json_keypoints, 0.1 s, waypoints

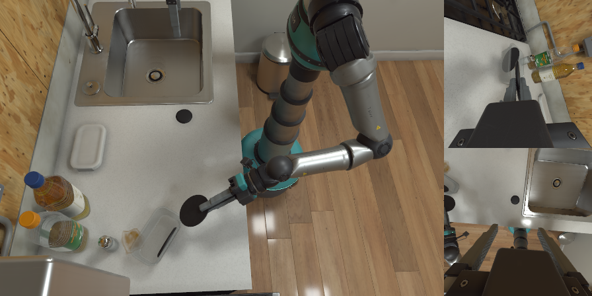R 395 63 421, 0 0 -100, 0 -100 0, 80. L 339 456 129, 85 32 -41, 49 -22 84, 6. Camera 323 687 984, -4 -43 -90, -100 4 2
{"right": {"points": [395.4, 63.3, 541.4, 395.5, 113.3, 421.4, 395.5, 13.3, 421.4]}, "left": {"points": [236.8, 418.5, 178.7, 345.7, 453.5, 140.2, 332.9, 459.1, 118.0]}}

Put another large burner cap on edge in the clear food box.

{"right": {"points": [395.8, 63.1, 541.6, 395.7, 113.2, 421.7, 395.8, 13.2, 421.6]}, "left": {"points": [287.3, 428.6, 220.7, 388.2, 464.6, 165.8, 376.1, 470.3, 150.9]}}
